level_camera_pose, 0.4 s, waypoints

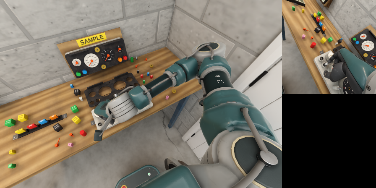R -151 526 221, 0 100 0, -86 0 51, 16, tips 14 27 124, 15 71 126, 6 44 74, -10 40 66, -21 39 60. Base. Camera 599, 0 82 57, 100 0 0
R462631305500600500414500551016t500500500i500500500m500500500r500500500l500500500 B500500500

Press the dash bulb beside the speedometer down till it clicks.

R462630305500600500414500551014i500496499l500500499
